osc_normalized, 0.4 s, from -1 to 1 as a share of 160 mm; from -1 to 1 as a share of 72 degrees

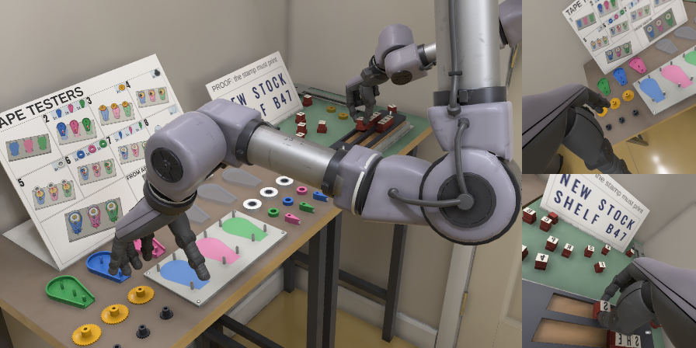R 223 -425 71, -10 4 -99, 80 -59 -10, 4, tips 14 32 124, 21 58 125, 5 45 62, -12 43 55, -28 40 51. L 338 334 167, -19 1 -98, -96 21 19, 96, tips 15 12 123, 26 -105 124, 5 -106 125, -16 -106 122, -40 -102 103. Base. Camera -23 907 708, 31 -80 -51, -94 -35 -2

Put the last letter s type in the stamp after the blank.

[0.005, -0.027, -0.031, -0.007, -0.030, -0.006, 1.00, 0.000, 0.000, 0.000, 0.000, 0.000, 0.000, 0.000, 0.000, 0.000, 0.000, 0.000, 0.000, 0.000, 0.000, 0.000, 0.000, 0.000, 0.000, 0.000, 0.000, 0.000, -1.00, 0.000, 0.000, 0.000, 0.000, 0.000, 0.000, 0.000, 0.000, 0.000, 0.000, 0.000, 0.000, 0.000, 0.000, 0.000, 0.000, 0.000, 0.000]
